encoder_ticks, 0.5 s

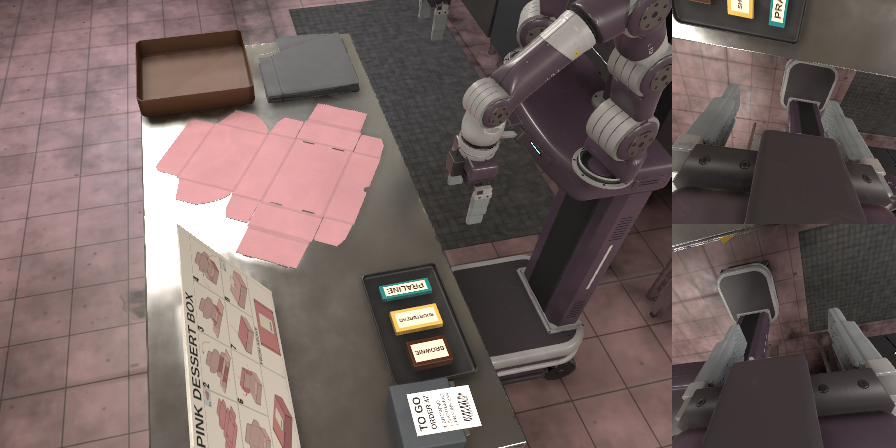R joints 29 2 -6 132 0 52 -29, 291 -316 264, 0 0 -100, 0 -100 0, 94. L joints 11 8 12 105 0 55 -11, 406 258 249, 0 0 -100, 0 -100 0, 94. Torso joints 763. Base. Camera 818 979 1086, -14 -64 -76, -98 21 1
2376,2068,1979,3550,2048,2643,1720,94,2178,2143,2186,3240,2047,2671,1917,94,763,0,0,2048

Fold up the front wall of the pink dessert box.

2369,2059,1978,3557,2047,2645,1728,94,2187,2140,2187,3243,2050,2670,1908,94,763,48,-94,2063
